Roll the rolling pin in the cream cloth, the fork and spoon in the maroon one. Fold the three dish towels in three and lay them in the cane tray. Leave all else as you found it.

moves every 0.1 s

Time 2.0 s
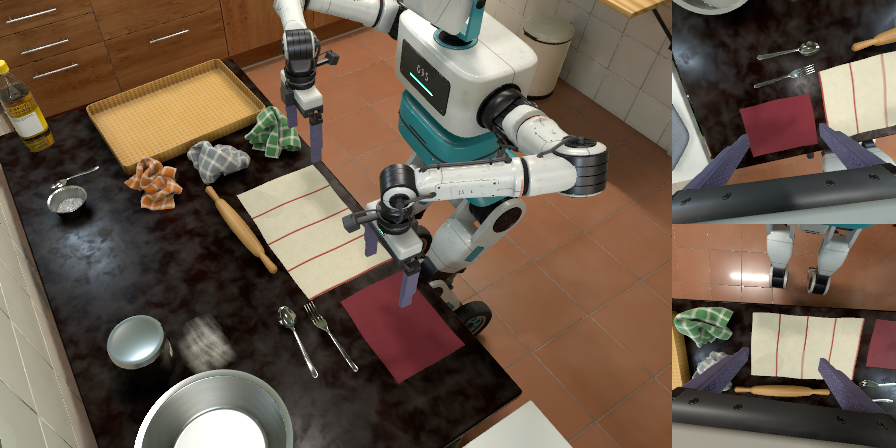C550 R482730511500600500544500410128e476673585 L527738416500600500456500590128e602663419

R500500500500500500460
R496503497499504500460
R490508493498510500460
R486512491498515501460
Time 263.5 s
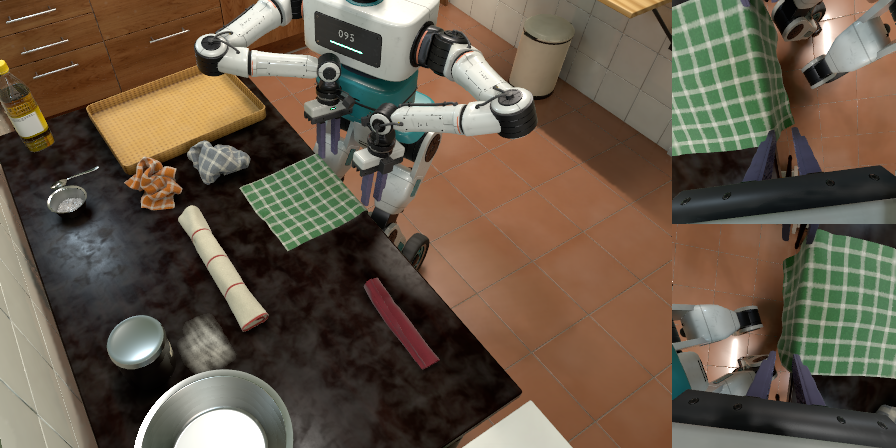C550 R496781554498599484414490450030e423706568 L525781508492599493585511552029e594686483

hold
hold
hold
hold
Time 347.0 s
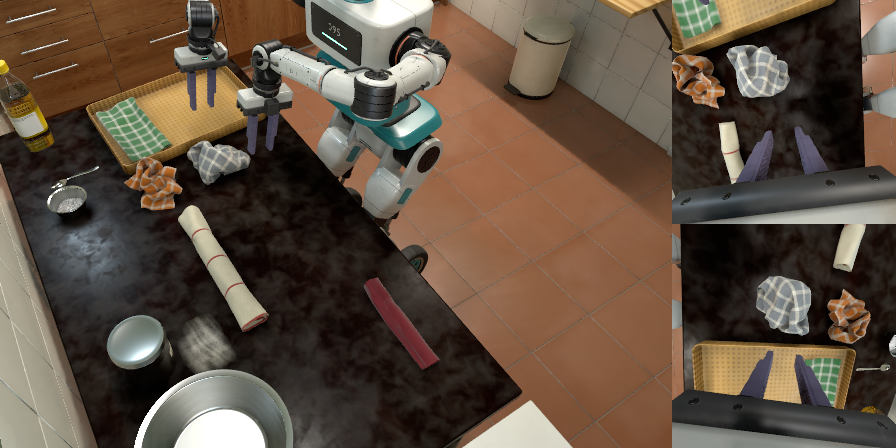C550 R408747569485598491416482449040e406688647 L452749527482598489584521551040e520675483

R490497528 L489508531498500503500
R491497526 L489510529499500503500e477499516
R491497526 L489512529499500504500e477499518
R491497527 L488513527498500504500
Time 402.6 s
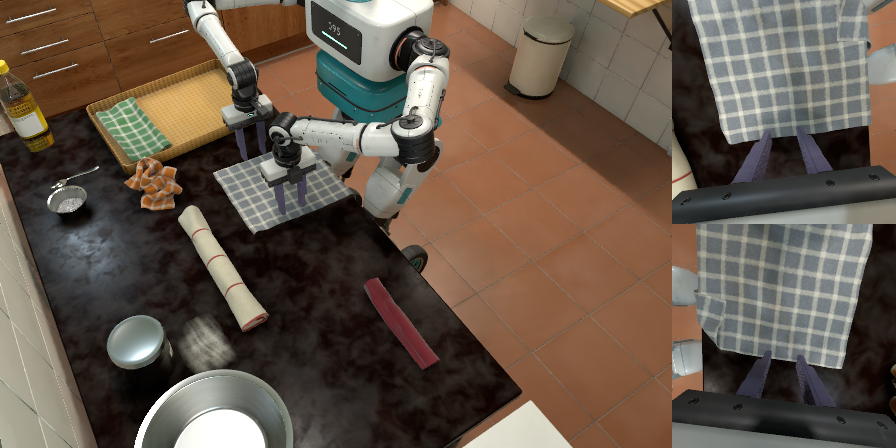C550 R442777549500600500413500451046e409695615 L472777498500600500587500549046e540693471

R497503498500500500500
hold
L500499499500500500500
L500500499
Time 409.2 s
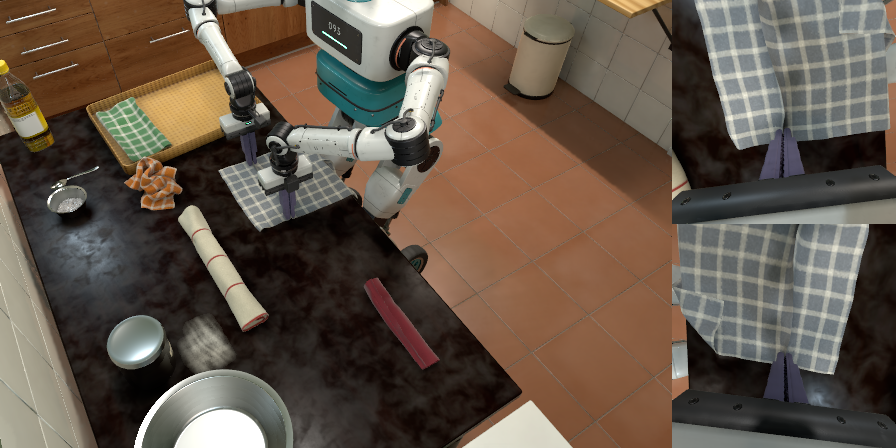C550 R441783548500600500413500451003e409698614 L470783497500600500588500548002e538695472

R499472501499499503500 L499472500498498502500
R500463500498499503500 L500463500498498503500
R501464501498499503500 L502464501498498503500
R501464500499498503500 L502464502499499503500
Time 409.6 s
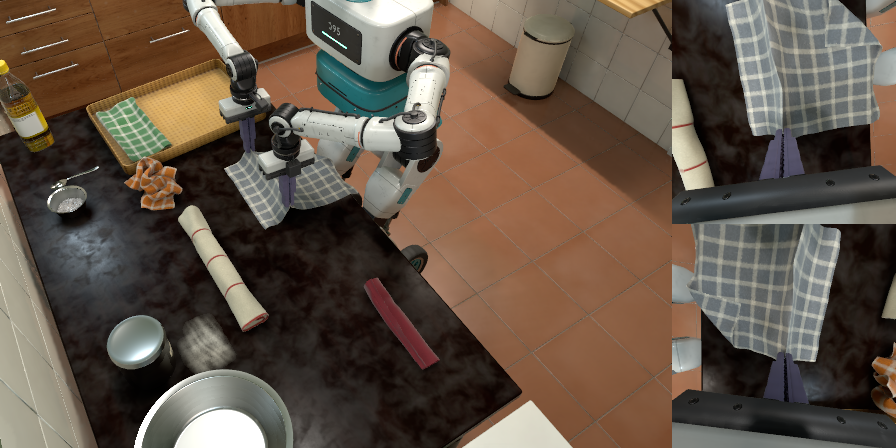C550 R441769548495600497414495450002e409690616 L470769497495600497586506551002e542690471

R501464501499498503500 L503464502499499502500e509481501
R501464501498499503500 L504464502498499502500
R501465501498499503500 L505465502498498503500
R501465500499498503500 L504465502498498503500
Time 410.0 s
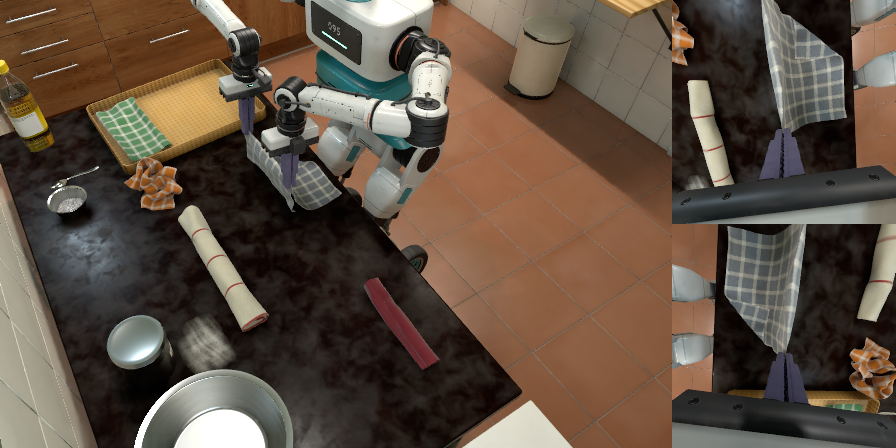C550 R441753549491599494415489448002e410682618 L472753498491599494585511552002e547682471

R500465500499498503500 L502465502498498503500
R496465500498497503500 L500465503498497502500
R493465501498496503500e503481509 L499465505498496502500e500482505
R489466502498495503500e503482511 L497465507498495503500e498480506
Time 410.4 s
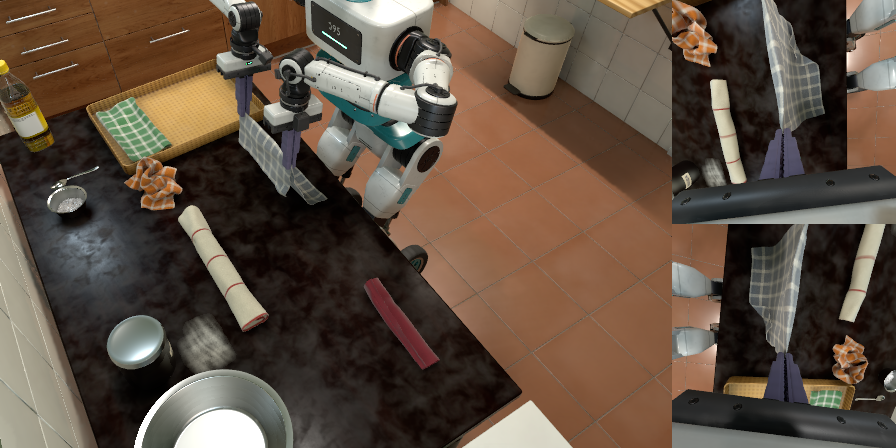C550 R440737549487599491418484444002e411674620 L472737500487599491582516556002e549675473

R486466502498495503500 L495466509498495503500e495481507
R484467503498494503500 L494468510498494502500
R483469502498493503500 L494469511499493502500
R481470501499492502500 L493469512499492502500
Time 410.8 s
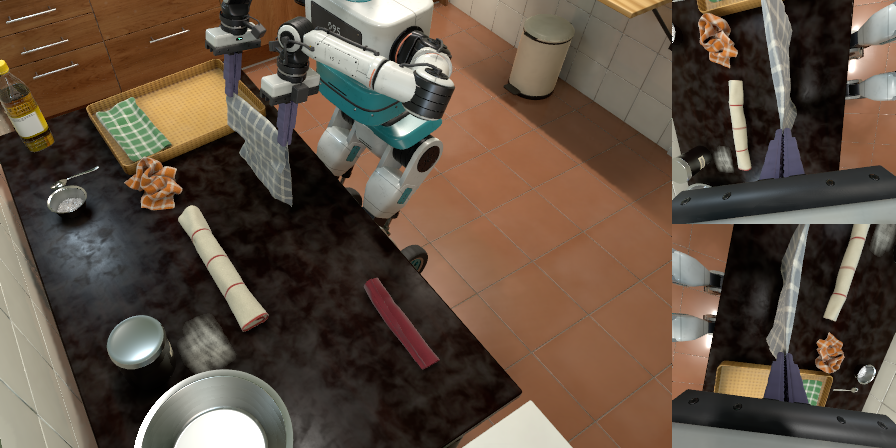C550 R433722550484598486425479438002e412668626 L470722504484598487575521562002e546667476

R479471500499491501500 L492471513498491501500
R477472500499491501500 L491473514498490501500
R476475500499491502500 L491475514499491502500
R485485500 L494485509500495501500e493487510
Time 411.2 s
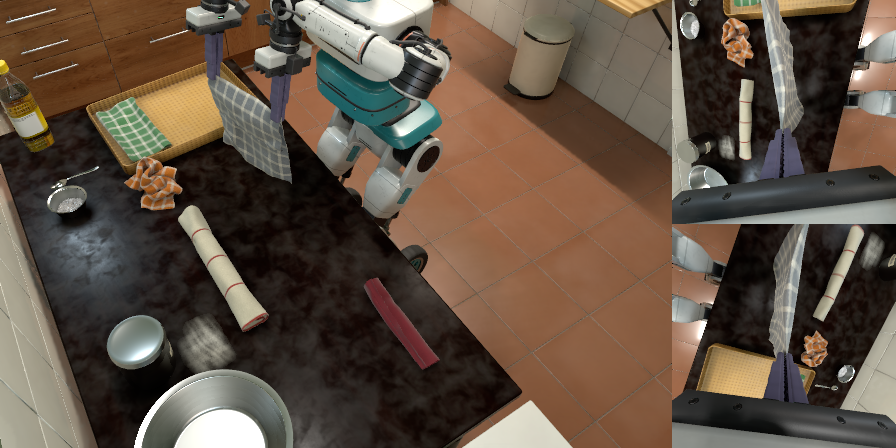C550 R423710550484597483434477428002e412667630 L467710510484597482566524572002e539660482

hold
L500500500
hold
hold
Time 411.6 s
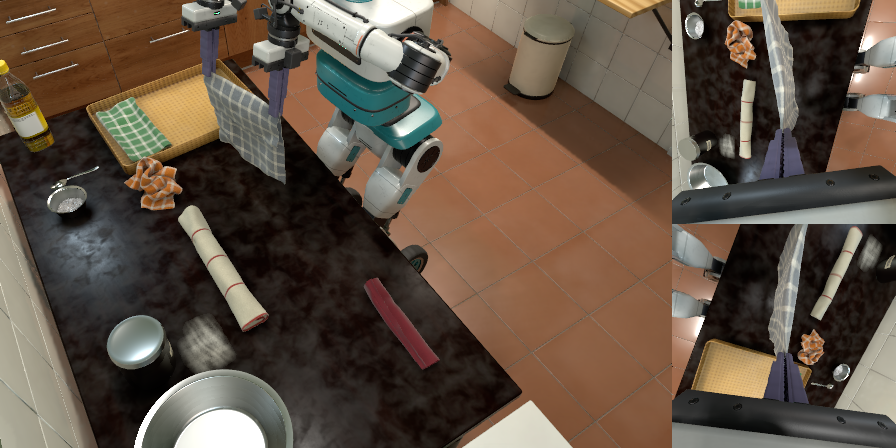C550 R422709550484597483435476428002e412666631 L466709511484597482565524572002e539658483

hold
hold
hold
hold
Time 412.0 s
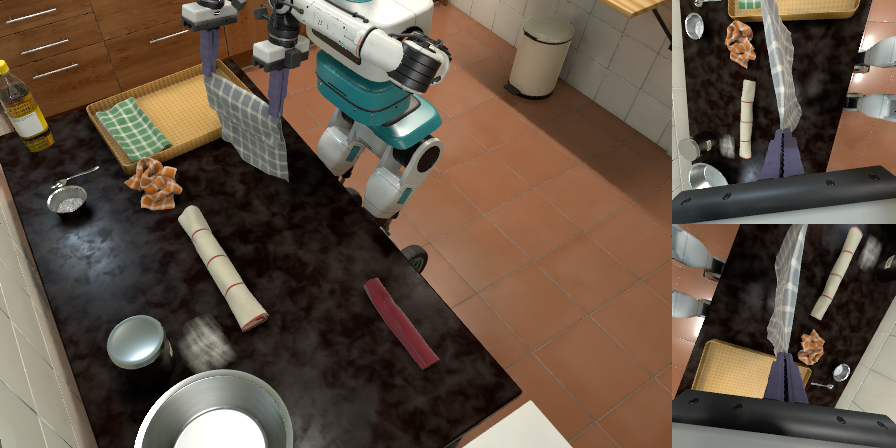C550 R422709550484597483435476428002e412666631 L466709511484597482565524572002e539658483

hold
hold
hold
hold
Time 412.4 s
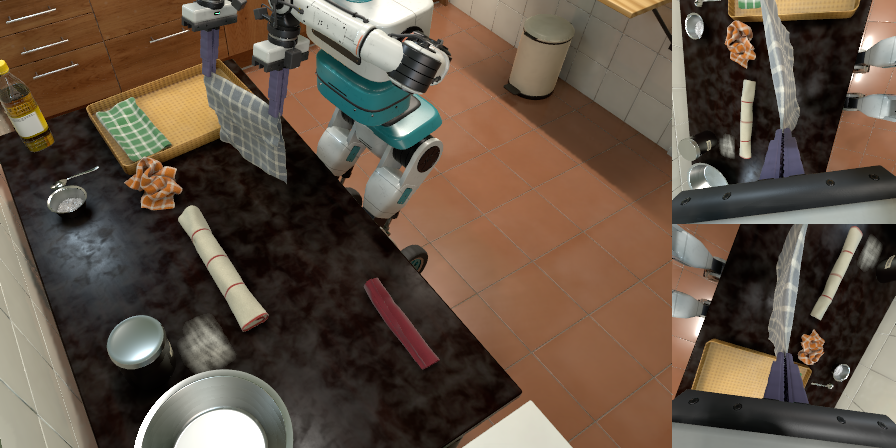C550 R422709550484597483435476428002e412667630 L466709511484597482565524572002e539658483

hold
hold
hold
hold
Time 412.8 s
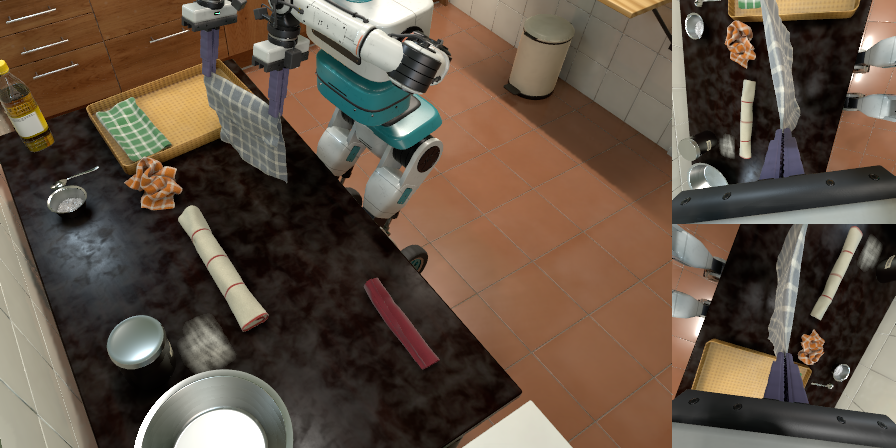C550 R422709550484597483435476428002e412667630 L466709511484597482565524572002e539658483

hold
hold
hold
hold
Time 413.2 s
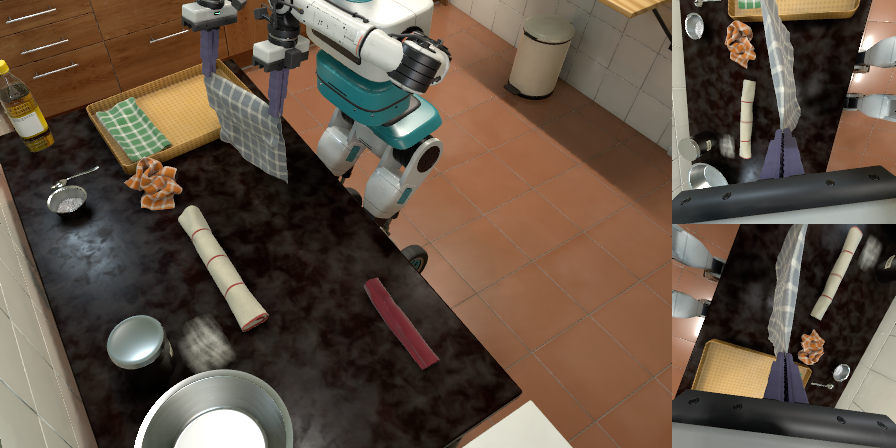C550 R422709550484597483435476428002e412667631 L466709511484597482565524572002e539658483

hold
hold
hold
B500500497
B500500487
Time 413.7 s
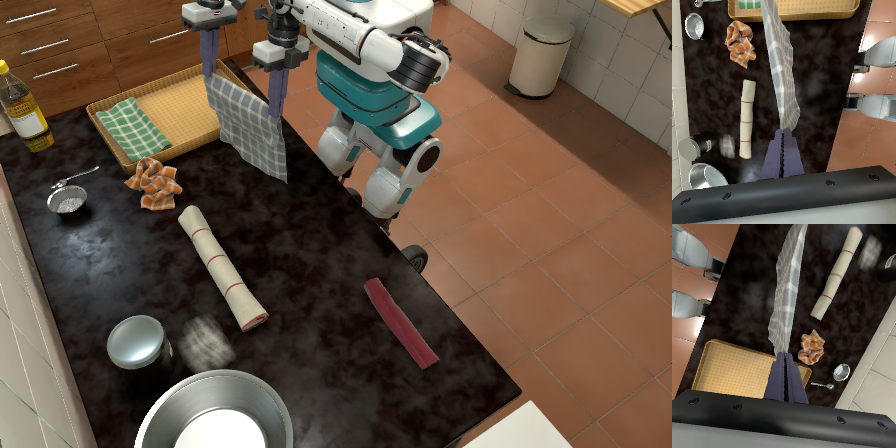C550 R422709550484597483435476428002e412667631 L466709511484597482565524572002e538658483

B500500472
R499500501 L499500501 B500500458
B500500446
L499500501 B500500437
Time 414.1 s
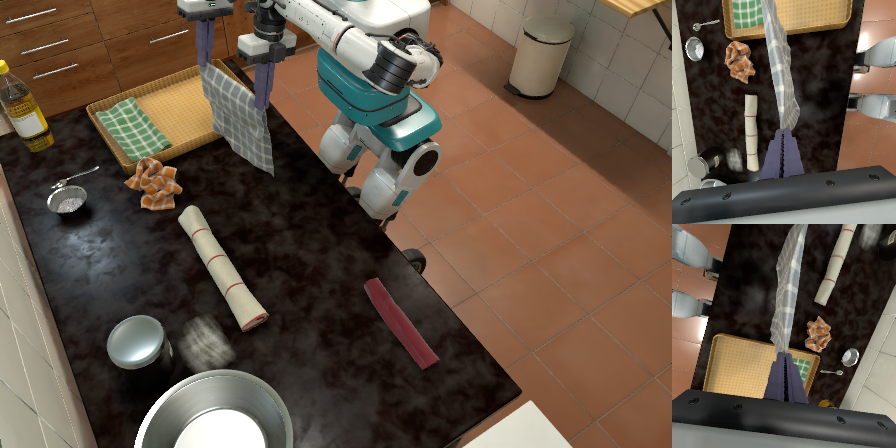C550 R416709564482597485427476436002e416667645 L455709519482597484573523564002e524658483

R500500501 B500500431
B500500429
B500500432
L500500500500500501500 B500500438
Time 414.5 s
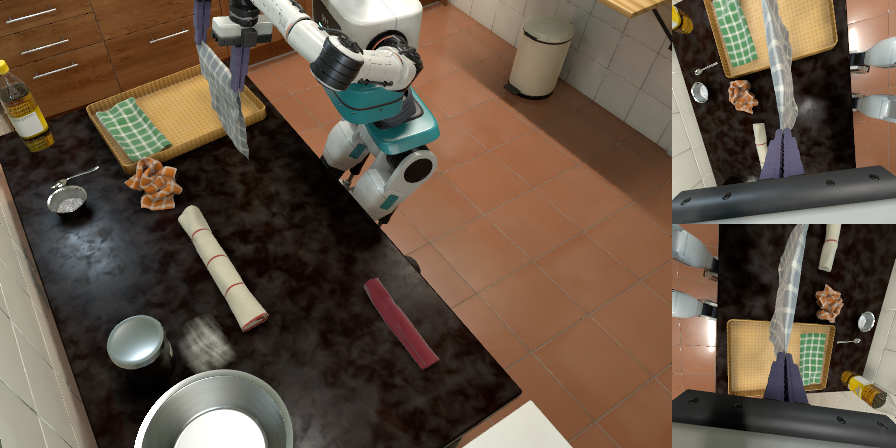C550 R411709589479597489415476453002e428667668 L440709537480597488585523547002e499658487

B500500446
B500500458
L500500499 B500500472
R500500499 B500500487
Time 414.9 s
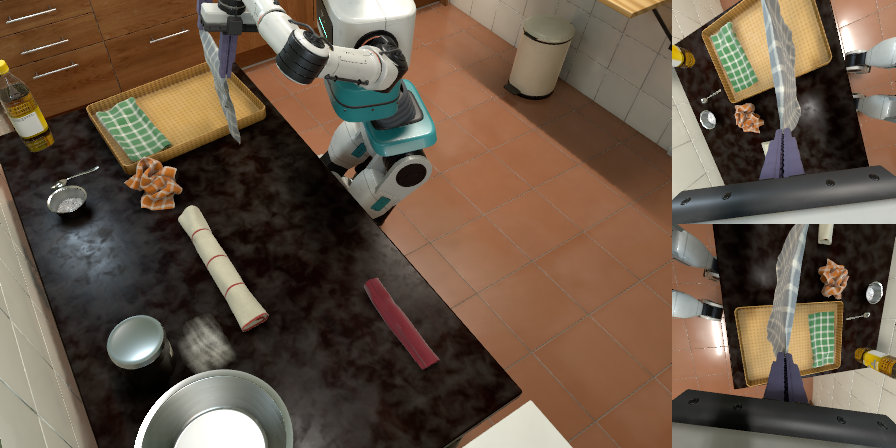C550 R411709605478597491410476465002e438667681 L432709550478597491590524535002e484658492

R500500498 L501500498
hold
hold
hold
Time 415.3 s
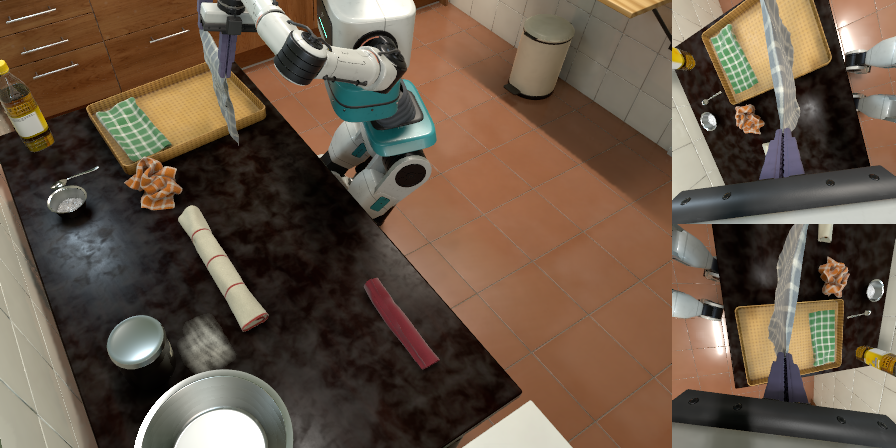C550 R411709605478597492409476465002e438667681 L432709550477597492590524535002e484658492

hold
hold
hold
hold
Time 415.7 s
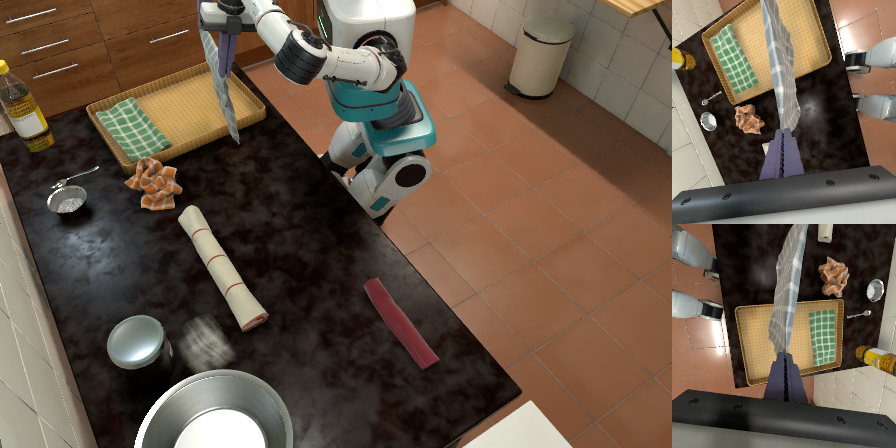C550 R411709605478597492409476465002e438667681 L432709550477597491590524535002e484658492

hold
hold
hold
hold
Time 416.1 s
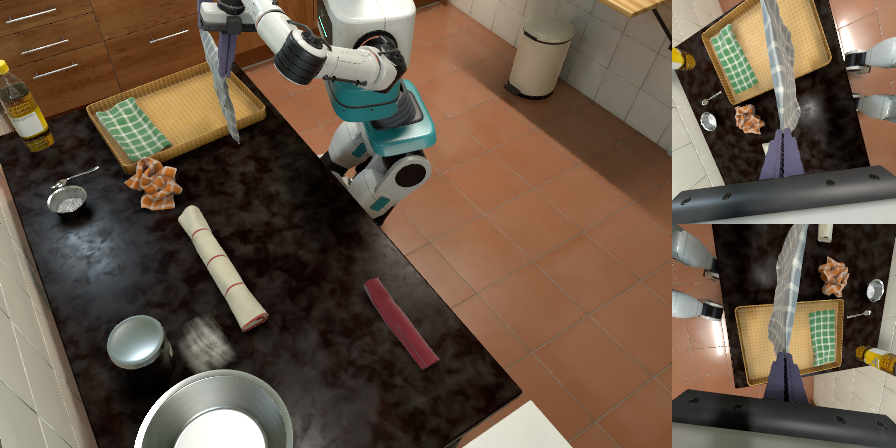C550 R411709605478597492409476465002e438667681 L432709550477597491590524535002e484658492

R488499519500498500500 L492499521500498500500
R476498538500496500500 L483499542500496500500
R472499545499495499500 L480499550499495500500
R474499540500495500500 L481499545500495500500e479491543
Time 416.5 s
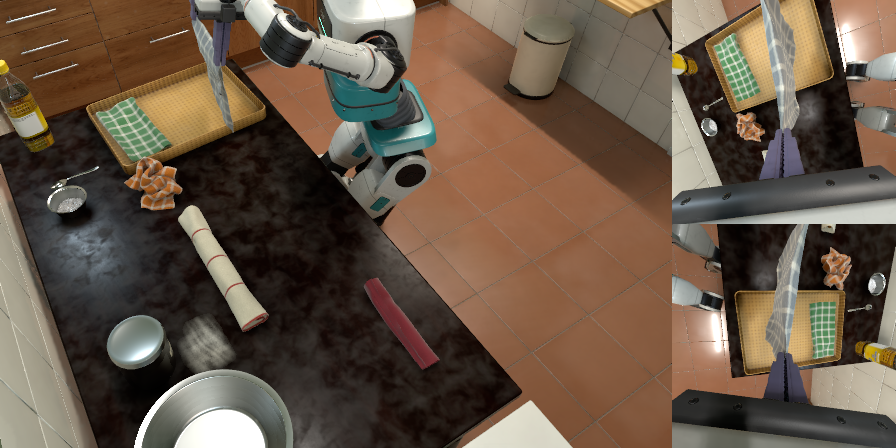C550 R402709618479597490411476461002e440671691 L426709564479597489589524540002e475655505

R476499533501496500500 L483499538501496500500e484493539
R477499529501496500500 L484498534501496501500
R477500526501495500500 L486499531501495501500
R479499522500495500500 L488500527501495500500
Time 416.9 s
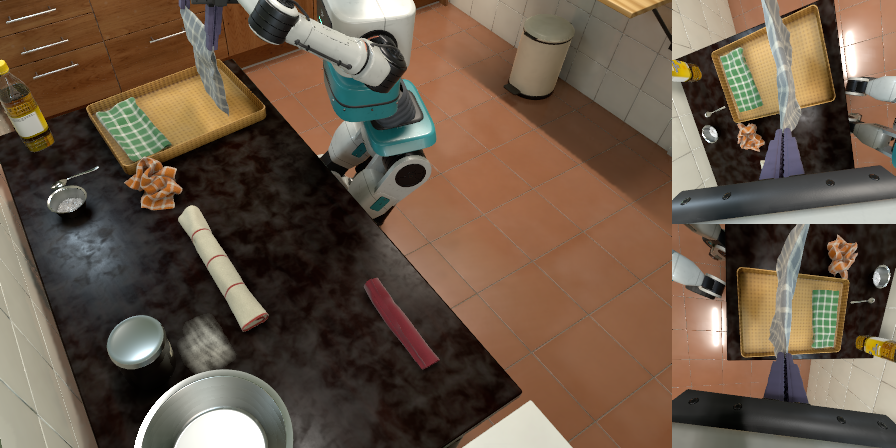C550 R392708632480597489414477454002e442674697 L419708580480597489586523546002e469653522

R481499517500496500500 L490500522500495500500
R482500513501496501500 L491500518500496500500
R484500508501495501500 L493500513500496500500
R486500504500495500500 L495500509501495500500
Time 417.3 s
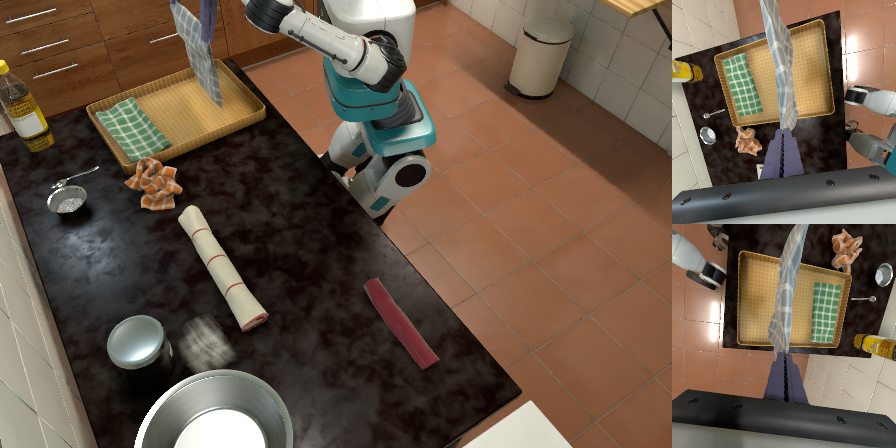C550 R384708638481597488418477448002e442675697 L416708588481597487582523552002e466654533

R488504500500497499500 L496504504501496500500
R489510496500498499500 L495510499
R488521492501499500500 L492521494501499499500e496507496
R489528491501499500500 L489528492
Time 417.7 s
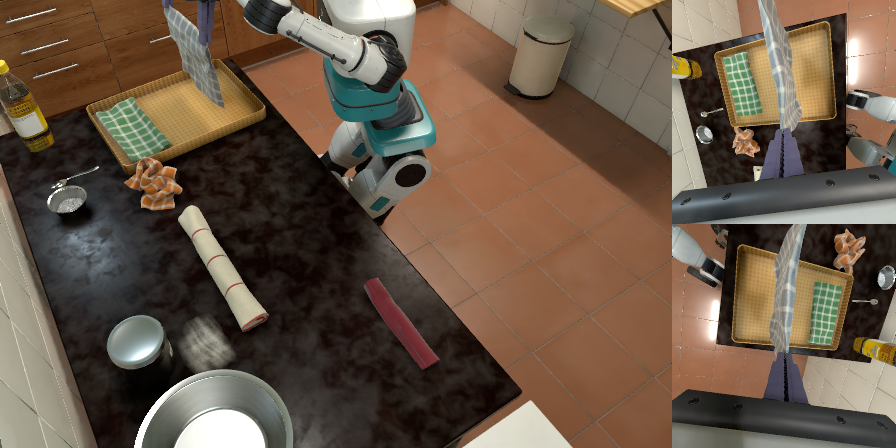C550 R379713637482598488419479445002e440677694 L413713588482598488580521555002e464656533

R493520495 L492520494
hold
hold
hold
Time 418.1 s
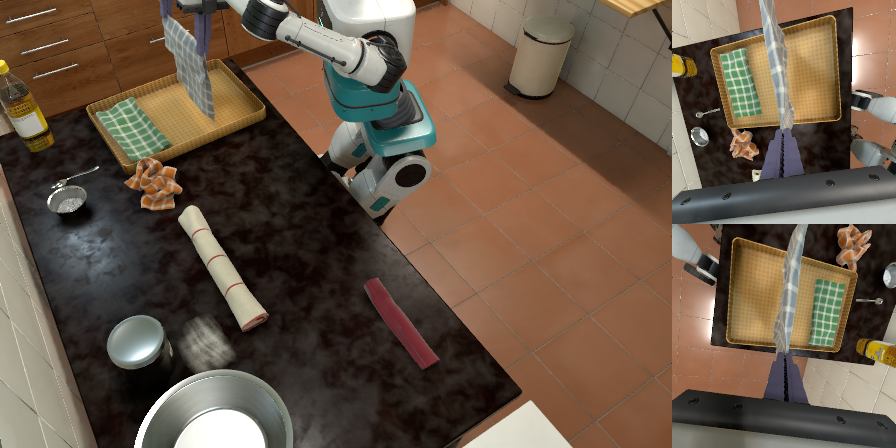C550 R377718635483598488420479444002e439679693 L411718587483598488580521556002e463659532

hold
R500500500
L500500500
hold
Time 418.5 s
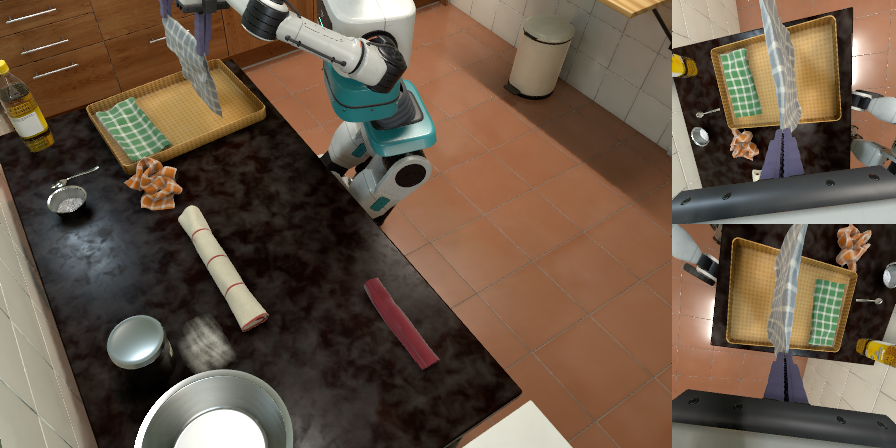C550 R377718635483598488420479444002e439679693 L411718587483598488580521556002e463659532

hold
hold
hold
hold
